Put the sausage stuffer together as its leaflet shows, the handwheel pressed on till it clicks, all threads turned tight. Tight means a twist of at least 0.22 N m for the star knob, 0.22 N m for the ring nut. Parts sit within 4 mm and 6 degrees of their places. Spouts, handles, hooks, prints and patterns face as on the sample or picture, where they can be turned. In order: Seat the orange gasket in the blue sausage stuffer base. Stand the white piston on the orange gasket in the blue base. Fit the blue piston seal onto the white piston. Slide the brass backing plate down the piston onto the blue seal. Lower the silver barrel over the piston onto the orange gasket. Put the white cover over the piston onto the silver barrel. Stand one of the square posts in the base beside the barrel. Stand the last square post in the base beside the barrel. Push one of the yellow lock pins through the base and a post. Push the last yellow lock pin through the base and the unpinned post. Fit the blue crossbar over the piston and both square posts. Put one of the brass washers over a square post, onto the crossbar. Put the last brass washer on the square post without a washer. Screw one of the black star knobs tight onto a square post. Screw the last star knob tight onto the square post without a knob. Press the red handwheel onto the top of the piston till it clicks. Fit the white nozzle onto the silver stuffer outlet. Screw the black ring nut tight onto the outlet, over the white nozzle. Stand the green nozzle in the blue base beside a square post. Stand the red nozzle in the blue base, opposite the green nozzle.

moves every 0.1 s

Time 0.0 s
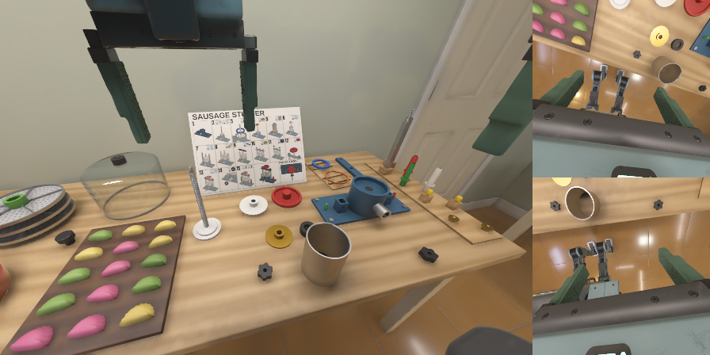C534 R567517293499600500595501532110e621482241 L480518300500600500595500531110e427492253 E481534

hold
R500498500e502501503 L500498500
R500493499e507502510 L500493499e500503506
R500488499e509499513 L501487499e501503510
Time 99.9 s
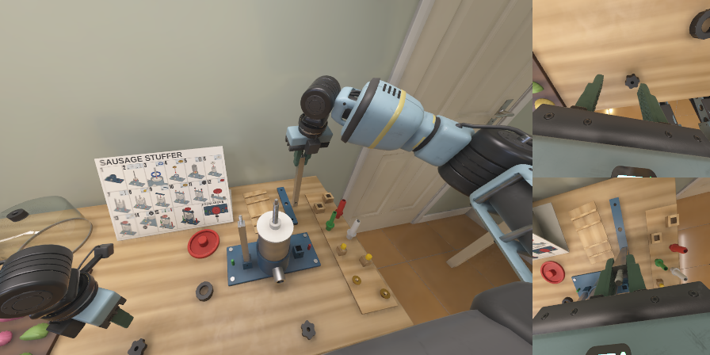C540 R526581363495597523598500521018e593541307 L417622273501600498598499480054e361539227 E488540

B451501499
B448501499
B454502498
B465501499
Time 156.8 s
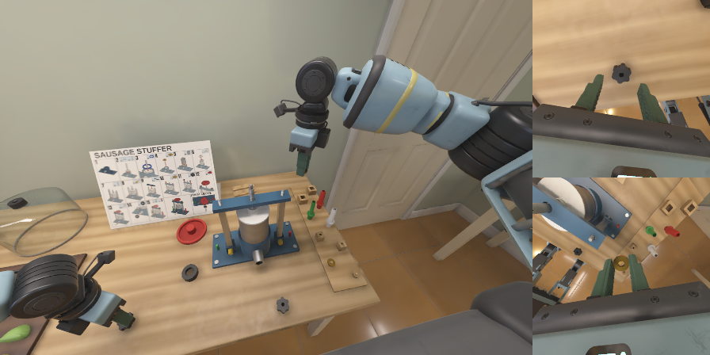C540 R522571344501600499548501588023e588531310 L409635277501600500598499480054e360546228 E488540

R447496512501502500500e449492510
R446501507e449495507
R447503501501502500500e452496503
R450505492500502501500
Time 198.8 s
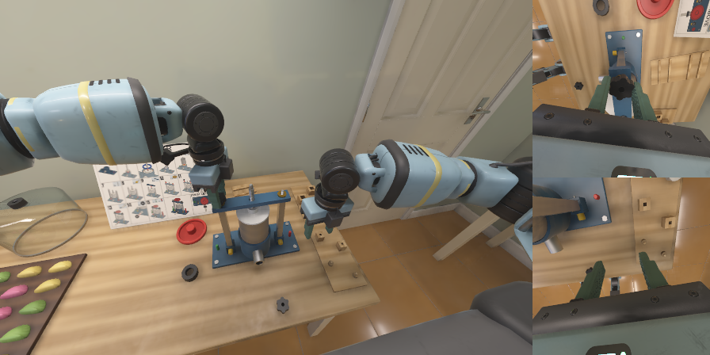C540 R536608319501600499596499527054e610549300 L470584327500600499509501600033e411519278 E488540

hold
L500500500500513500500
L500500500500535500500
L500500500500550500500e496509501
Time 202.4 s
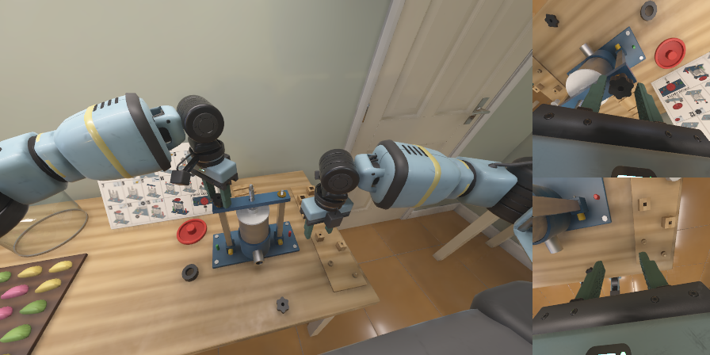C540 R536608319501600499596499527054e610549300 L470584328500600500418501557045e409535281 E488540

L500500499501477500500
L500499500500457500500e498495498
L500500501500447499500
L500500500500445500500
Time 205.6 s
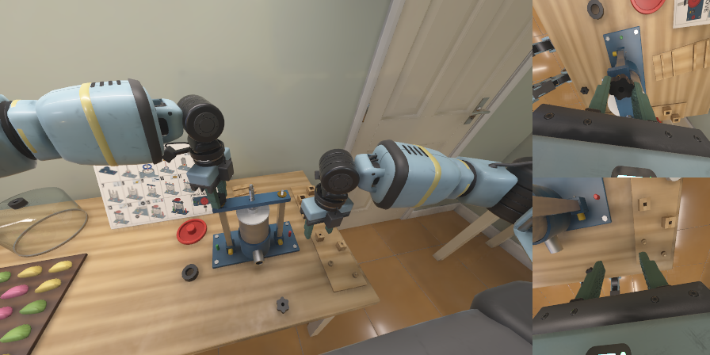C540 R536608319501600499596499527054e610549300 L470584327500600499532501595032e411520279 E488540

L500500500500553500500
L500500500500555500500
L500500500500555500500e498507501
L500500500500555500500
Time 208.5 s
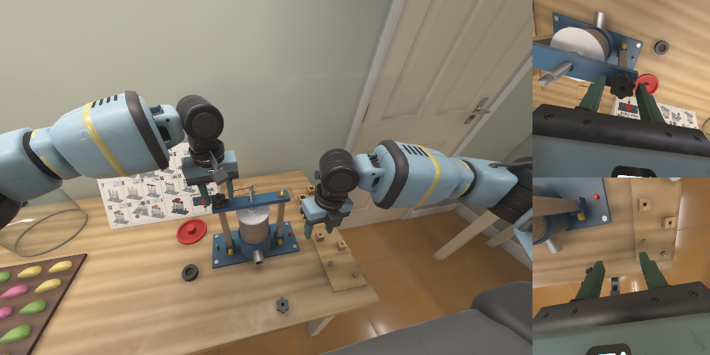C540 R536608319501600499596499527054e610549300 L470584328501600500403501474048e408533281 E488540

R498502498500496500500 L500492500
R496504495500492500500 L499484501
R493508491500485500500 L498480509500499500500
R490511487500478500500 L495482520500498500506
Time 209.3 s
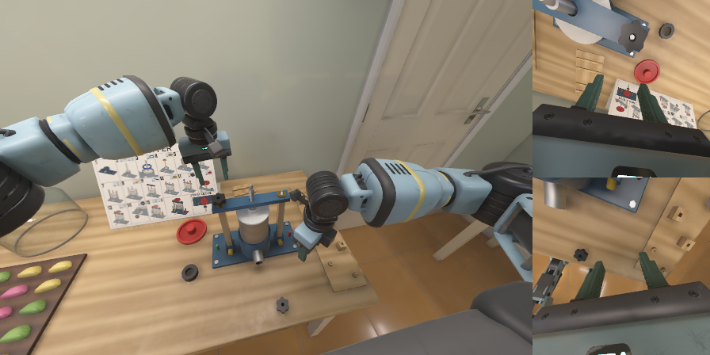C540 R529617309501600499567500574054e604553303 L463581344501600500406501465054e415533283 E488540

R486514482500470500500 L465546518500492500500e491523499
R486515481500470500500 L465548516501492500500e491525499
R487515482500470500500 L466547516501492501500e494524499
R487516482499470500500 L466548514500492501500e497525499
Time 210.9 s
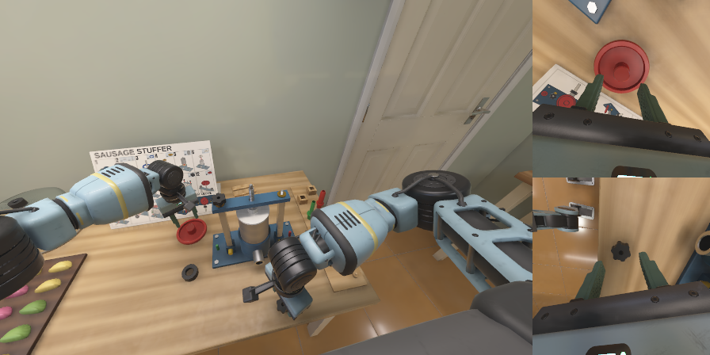C540 R512636286501600500445500583054e582563310 L429632347501600501421501439054e401559277 E488540

R500501500
R500507500e499500500
R500515500499501500500
R500522500
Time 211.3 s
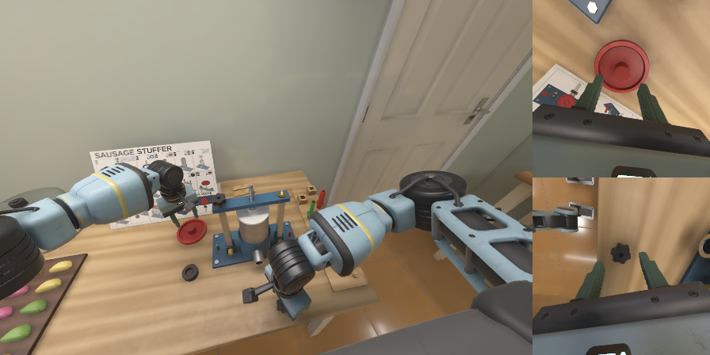C540 R512639287501600500445501584054e582564310 L429632347501600501421501439054e401559277 E488540

R500525499
R500520500 L500500500
R500513500
R500506500
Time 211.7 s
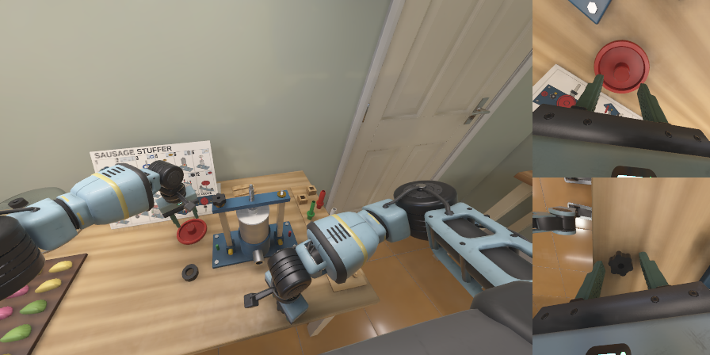C540 R512648286501600500446501584054e581569309 L429632347501600501421501439054e401559277 E488540

hold
R500500500
hold
R500500500500500500469
hold
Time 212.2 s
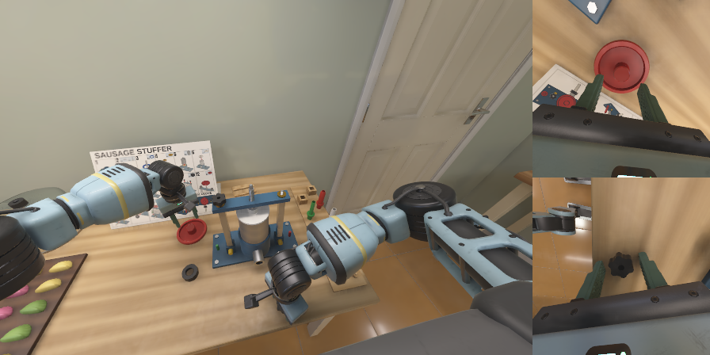C540 R512648286501600500446501584046e581570309 L429632347501600501421501439054e401559277 E488540

hold
hold
hold
hold
R500493500
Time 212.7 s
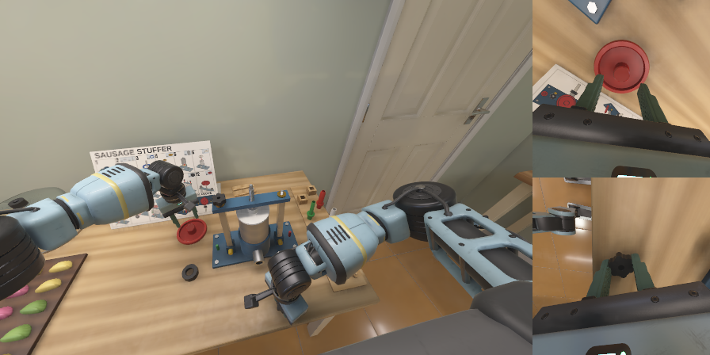C540 R512648286501600500446501584032e581570309 L429632347501600501421501439054e401559277 E488540

R500485500
R500473502500497500500
R499463506500492500500
R498456513500484500500
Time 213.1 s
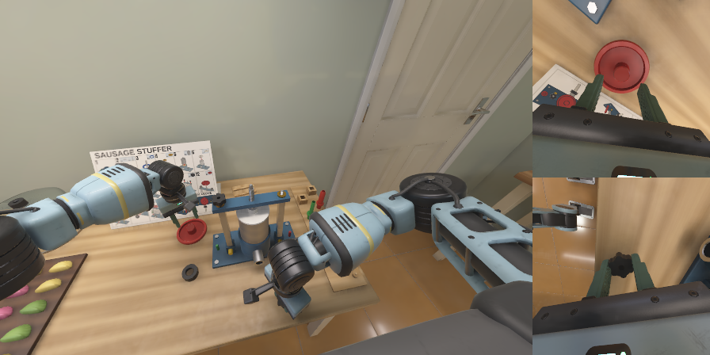C540 R511637288501600500441501581032e583563310 L429632347501600501421501439054e401559277 E488540

R498454519500476499500e502462506
R498453523500471499500e503460505
R497453523500470500500
R497452522500471500500
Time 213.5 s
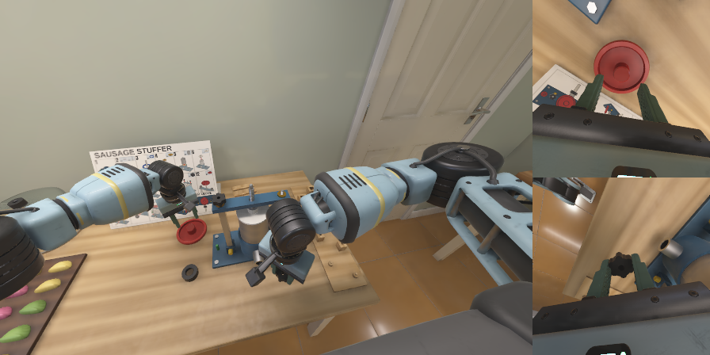C540 R510616296501600500414501551032e584547312 L429632347501600500421501439054e401559277 E488540

R498451523500471500500 L500499500
R498453523500470500500
R497453523500470500500
R497454523500471499500e499477498
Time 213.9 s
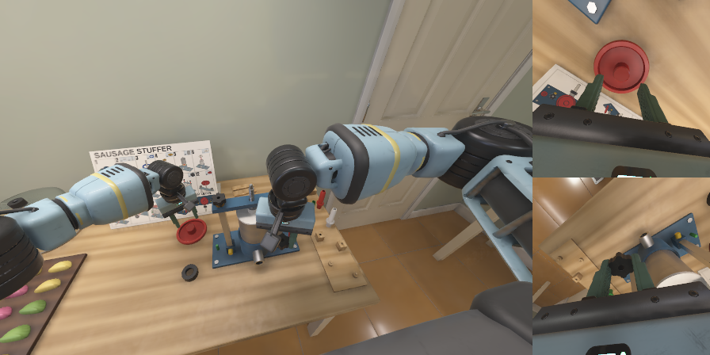C540 R509595307501600500400501509032e586536311 L429632347501600501421501439054e401559277 E488540

R497455524500471499500e497479498
R498462527500470500500e497484498
R499470532500470500500e496490499
R499483538500471500500e494497501
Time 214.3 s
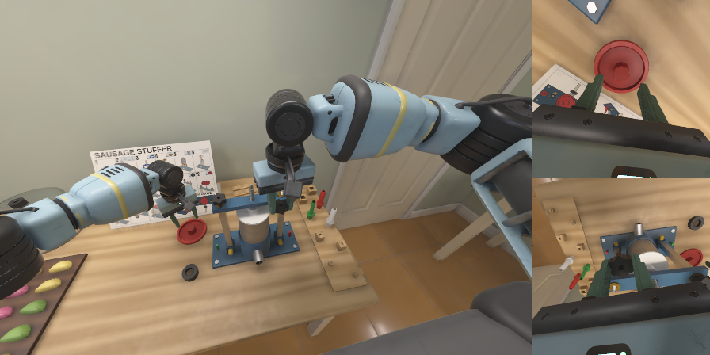C540 R508579319501600500406501465032e584529311 L429632347501600501421501439054e401559277 E488540

R500492542500470500500
R505499537501471500500
R510502530501474500500
R508508517501485500500
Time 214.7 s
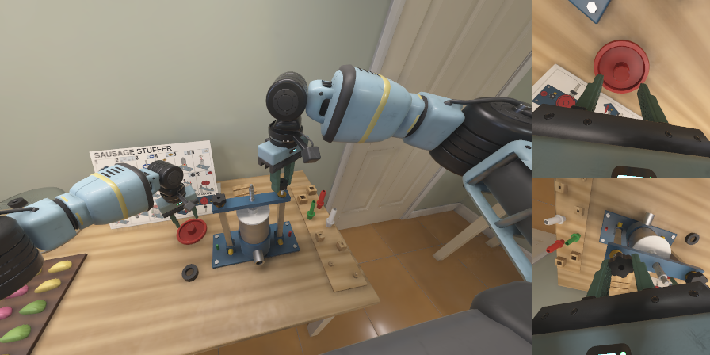C540 R510577334501600500429500430032e583531311 L429632347501600501421501439054e401559277 E488540

R503511506
R500508500500499500500
hold
hold
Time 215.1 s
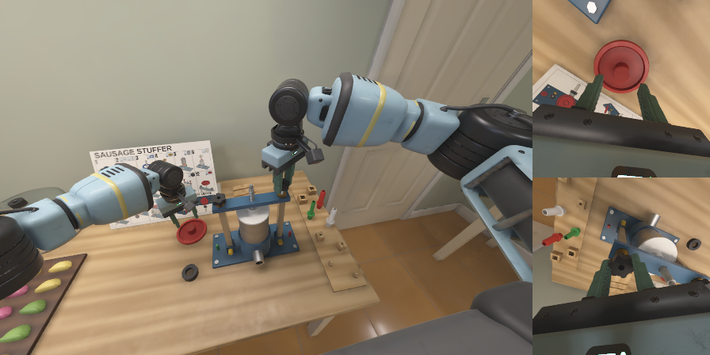C540 R511580336501600500432500427032e583533311 L429632347501600501421501439054e401559277 E488540

hold
R500501500
R500503500
R500504500
R501505499
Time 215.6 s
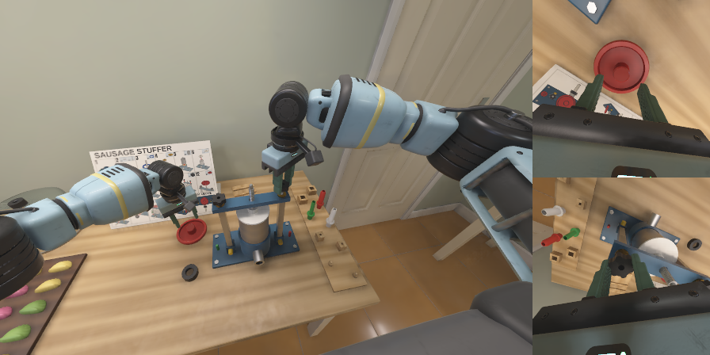C540 R511581336501600500432500427032e583533311 L429632347501600501421501439054e401559277 E488540

R501505499
R500505500
R500504500
R500505500
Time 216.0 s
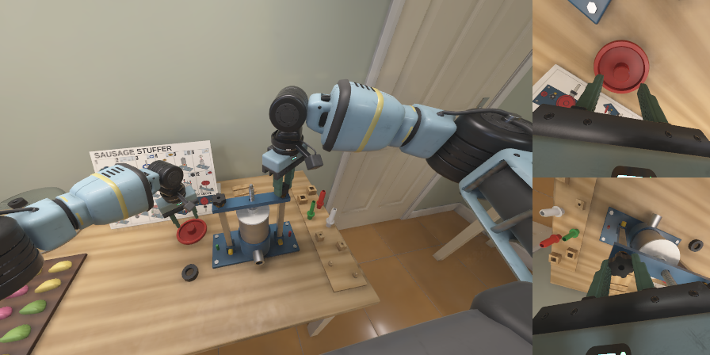C540 R511583336501600500432500427032e584534311 L429632347501600501421501439054e401559277 E488540

R500505500
R500504500
R500500500
hold
hold
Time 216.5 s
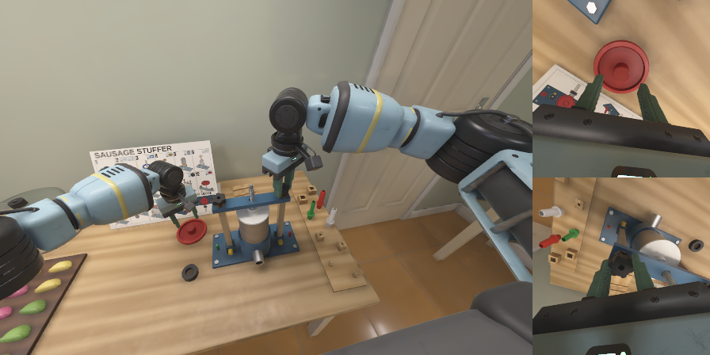C540 R511584336501600500432500427032e584535311 L429632347501600501421501439054e401559277 E488540

hold
hold
hold
R500500500500524500500
R500501500500547500500
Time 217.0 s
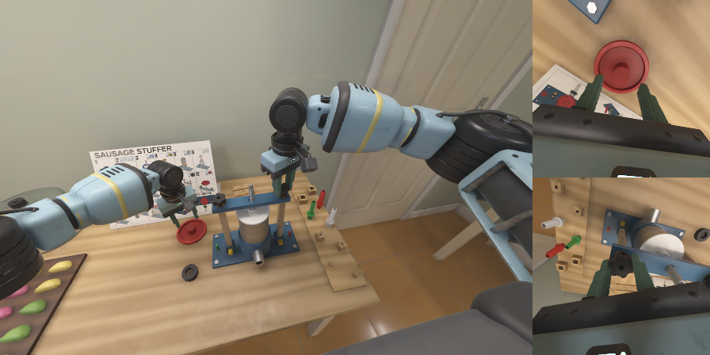C540 R511584336501600500416501446032e584535311 L429632347501600501421501439054e401559277 E488540

R500501500500556500500e499497500
R500501500500557500500
R500501500500557500500e501495499
R500501500500556500500
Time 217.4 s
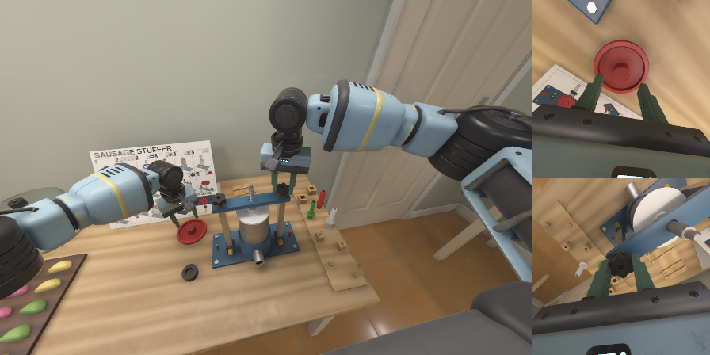C540 R511584336501600500404501527032e584533311 L429632347501600501421501439054e401559277 E488540

R500501500500556500500
R500501500500557500500e500494499
R500501500500557500500
R500501500500558500500
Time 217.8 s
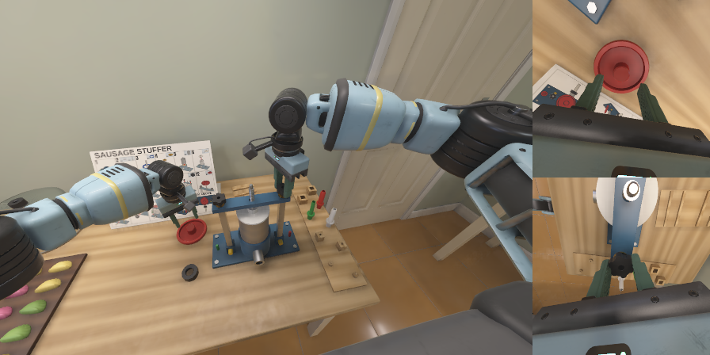C540 R511584336501600500457501590032e584531311 L429632347501600501421501439054e401559277 E488540

R500501500500558500500e498496500
R500500500500557500500
R500500500500557500500
R500500500500557500500e500495499
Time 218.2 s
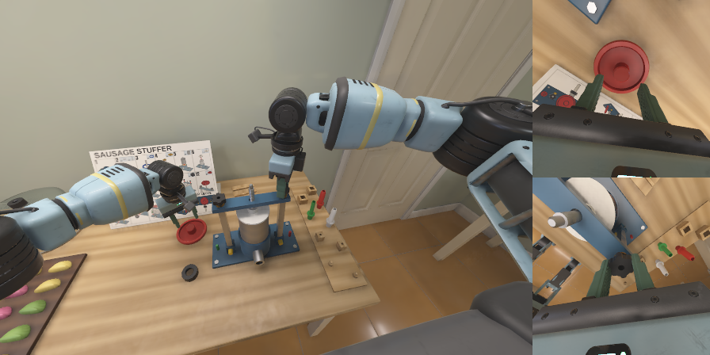C540 R511584336501600499541500591032e584530311 L429632347501600501421501439054e401559277 E488540

R500500500500557500500
R500500500499557500500e499494499
R500500500500557500500
R500500500500558500500e501493498
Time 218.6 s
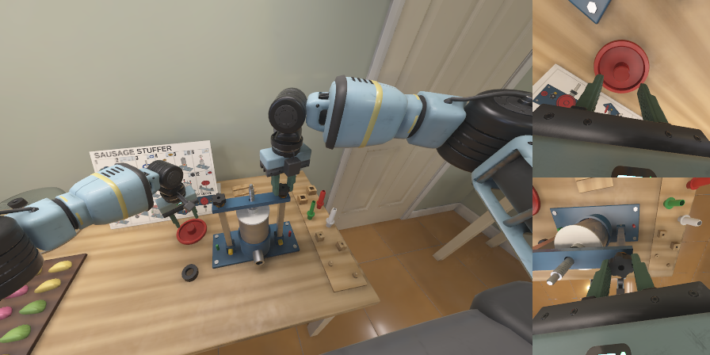C540 R511584336501600499596499529032e583527310 L429632347501600501421501439054e401559277 E488540

R500500500500557500500
R500500500500557500500
R500500500500557501500e501492498
R500500500500557501500
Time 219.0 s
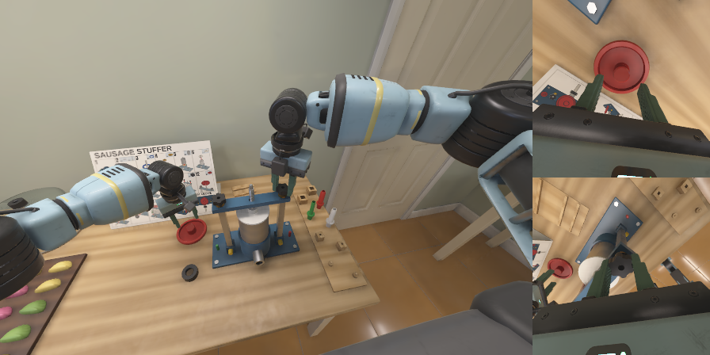C540 R511584336501600499584499446032e583525310 L429632347501600501421501439054e401559277 E488540

R500500499500557500500
R500500500500556501500e500492498
R500500500500548501500
R500500500500536501500
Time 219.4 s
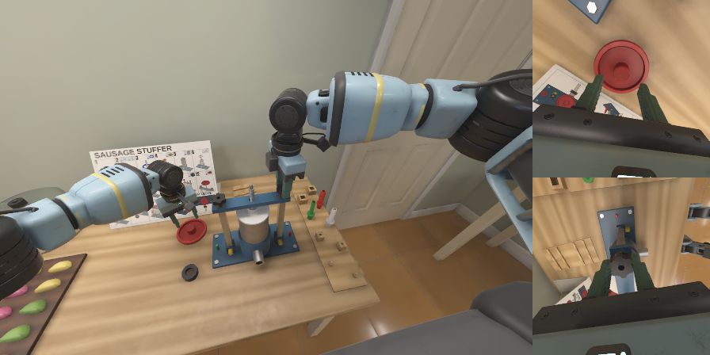C540 R511584336501600499524499403032e583521309 L429632347501600501421501439054e401559277 E488540

R500500500500521501500
hold
hold
hold
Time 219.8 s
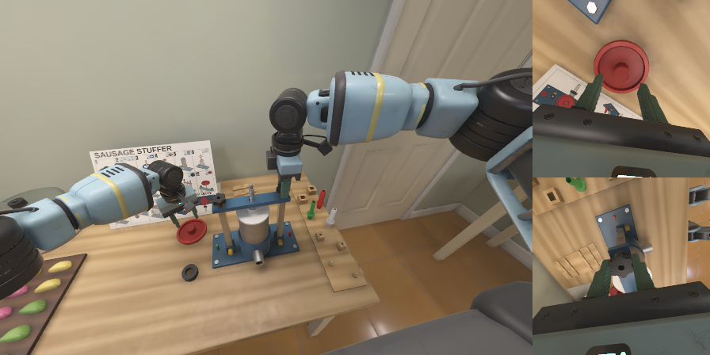C540 R511584336500600499513499401032e583521309 L429632347501600501421501439054e401559277 E488540

R500500500500500500513
hold
hold
hold
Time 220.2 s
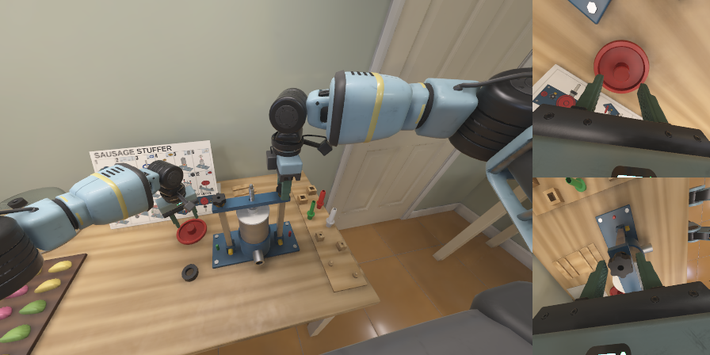C540 R511584336501600499513499401045e583521309 L429632347501600501421501439054e401559277 E488540

R500500500500488500500
R500500500500466500500
R500500500500450500500e501504501
R500500500500445500500
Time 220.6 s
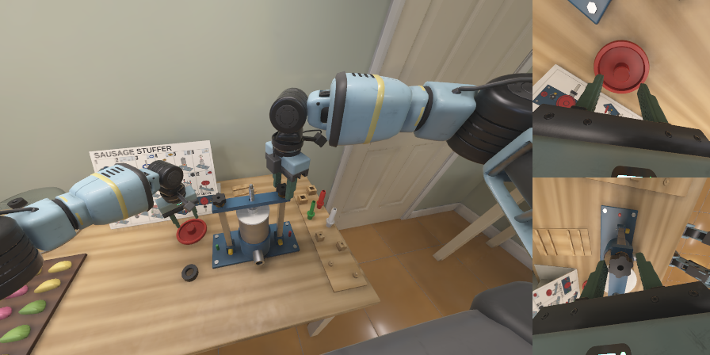C540 R511584335500600499562499422045e583523309 L429632347501600501421501439054e401559277 E488540

R500500500500445500500
R500500500500445500500
R500500500500444500500e500504501
R500500500500445500500
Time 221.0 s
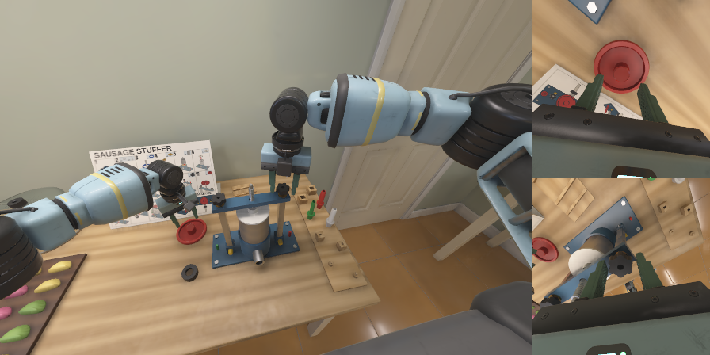C540 R511584336500600499600500493045e584526310 L429631347501600501421501439054e401559277 E488540

R499500500500446500500
R500501500500445500500e500505501
R500500500500445500500
R500500500500445499500
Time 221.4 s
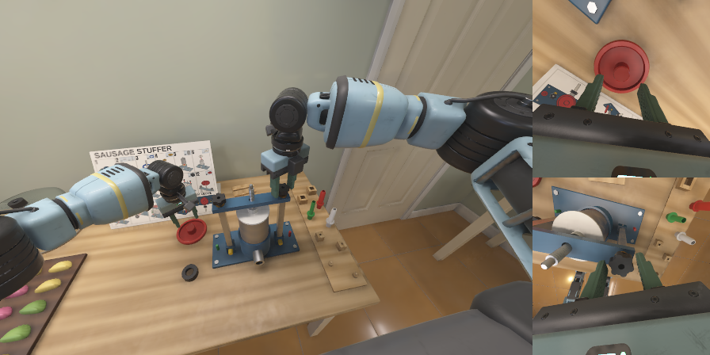C540 R511584336501600499573500569045e584528310 L429632347501600501421501439054e401559277 E488540

R500501500500444499500e499504501
R500500500500445500500
R500500500500445500500
R500500500500445500500e499504501
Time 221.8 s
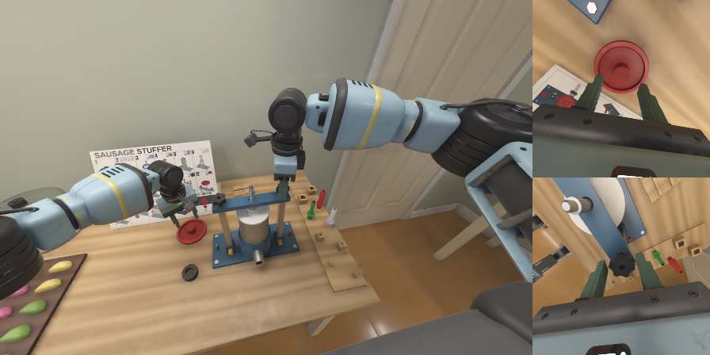C540 R511584336501600499498501600045e583531311 L429632347501600501421501439054e401559277 E488540

R500500500500445500500
R500500500500445500500
R500501500500445500500e501502500
R500500500500445500500
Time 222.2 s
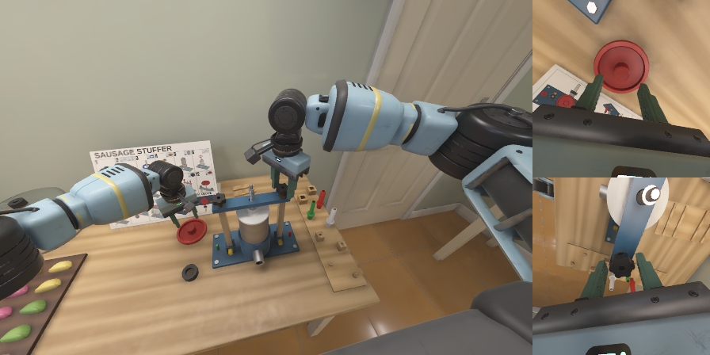C540 R511584336501600499425501566045e583532311 L429632347501600501421501439054e401559277 E488540

R500499500500444500500
R500500500500445500500
R500500500500445500500e501502500
R500501500500444500500
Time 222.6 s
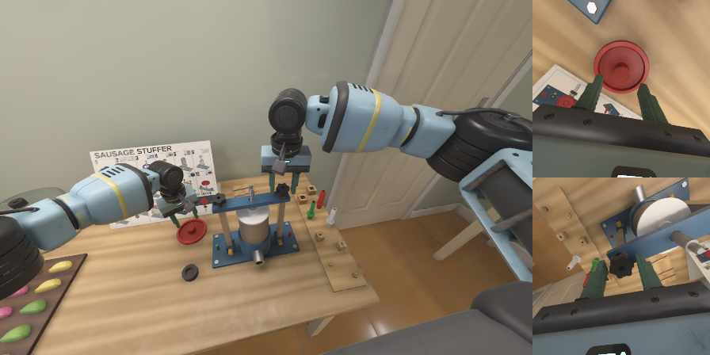C540 R511584336501600500401501489045e584534311 L429632347501600501421501439054e401559277 E488540

R500500500500449500500
R500500500500459500500
R500500500500472500478e500499500
R500500500500487500500
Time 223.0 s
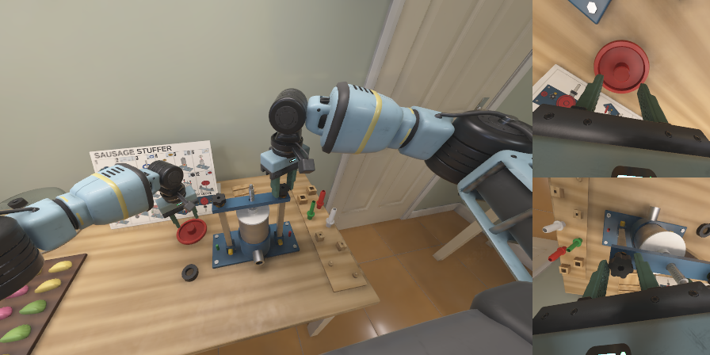C540 R511584336501600500420501440033e584535311 L429632347501600501421501439054e401559277 E488540

hold
hold
R500499500500513500500
R500499500500535500500
